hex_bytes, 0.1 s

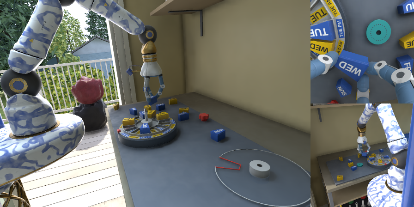R -28 198 775, -1 100 2, 40 -1 92, 32, tips 0 -46 146, 10 7 147, -10 8 146. Base. Camera 318, -3 29 96, 100 10 0

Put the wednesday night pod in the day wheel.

74974A8018007F78D5E16800800800800800800800800800800800800
